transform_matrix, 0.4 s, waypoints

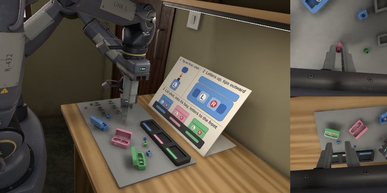R 401 -166 251, 0 0 -100, 0 100 0, 24. L 498 39 41, 0 0 -100, 38 93 0, 11. Base. Camera 131 -673 531, 49 76 -43, 87 -48 13
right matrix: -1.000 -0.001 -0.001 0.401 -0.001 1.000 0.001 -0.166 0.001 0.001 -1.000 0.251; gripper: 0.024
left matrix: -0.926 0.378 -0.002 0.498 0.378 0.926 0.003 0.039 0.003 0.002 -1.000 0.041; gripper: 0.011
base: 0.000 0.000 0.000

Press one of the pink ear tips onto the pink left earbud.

right matrix: -1.000 0.000 -0.001 0.402 0.000 1.000 0.000 -0.166 0.001 0.000 -1.000 0.250
left matrix: -0.926 0.377 -0.001 0.498 0.377 0.926 -0.005 0.039 -0.001 -0.004 -1.000 0.036; gripper: 0.005
base: 0.000 0.000 -0.001
